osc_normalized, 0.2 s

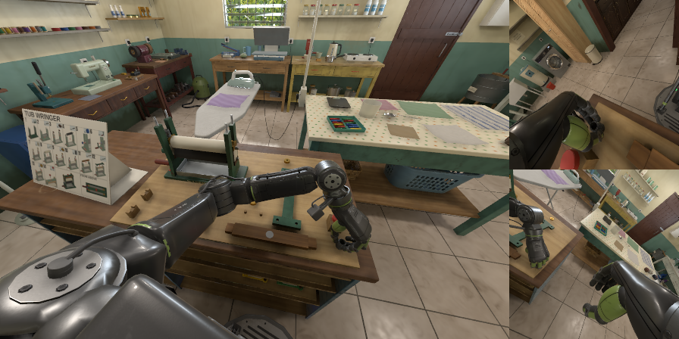R 351 -330 343, 0 0 -100, 97 26 0, 34, tips 15 22 125, 21 72 125, 4 71 125, -12 72 121, -27 74 109. L 405 -96 40, -1 0 -100, 25 97 0, 15, tips 15 -30 124, 21 -59 125, 4 -61 125, -13 -55 122, -28 -56 110. Base. Head 26 42. Camera 98 34 527, 67 32 -67, 44 -90 0

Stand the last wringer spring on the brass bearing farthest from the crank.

[0.000, 0.000, 0.000, 0.000, 0.000, 0.000, 0.29, 0.000, 0.000, 0.000, 0.000, 0.000, 0.000, 0.000, 0.000, 0.000, 0.000, 0.000, 0.000, 0.000, 0.000, 0.000, 0.024, 0.063, 0.139, 0.001, 0.001, 0.007, 0.99, 0.000, 0.000, 0.000, 0.000, 0.000, 0.000, 0.000, 0.000, 0.000, 0.000, 0.000, 0.000, 0.000, 0.000, 0.000, 0.000, 0.000, 0.000, 0.000, 0.000]
